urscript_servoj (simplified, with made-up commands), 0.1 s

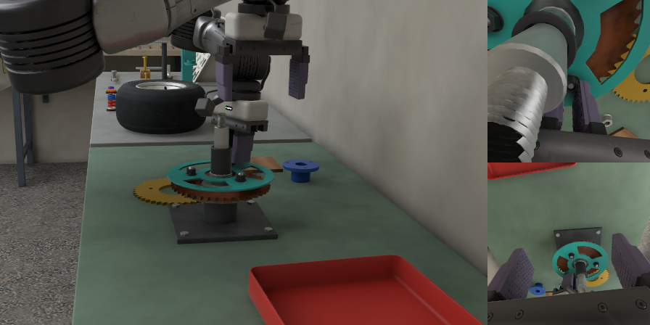R joints 81 58 -67 104 89 -106 -58, 505 -334 272, 0 0 -100, -97 -23 0, 94. L joints 80 5 -93 85 84 -84 -61, 488 -84 112, -5 -4 -100, -63 78 0, 14. Torso joints 372. Base. Camera 419 -1238 418, 7 96 -27, 100 -6 3
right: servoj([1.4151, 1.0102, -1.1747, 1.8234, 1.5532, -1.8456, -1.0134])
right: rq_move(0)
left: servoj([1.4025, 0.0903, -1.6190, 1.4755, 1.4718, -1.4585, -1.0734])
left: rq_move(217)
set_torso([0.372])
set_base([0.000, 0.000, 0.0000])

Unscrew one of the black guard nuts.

right: servoj([1.4155, 1.0113, -1.1747, 1.8235, 1.5531, -1.8465, -1.0144])
left: servoj([1.3972, 0.1118, -1.6159, 1.5263, 1.4389, -1.4394, -0.5624])
left: rq_move(236)
set_base([0.000, 0.000, -0.0002])
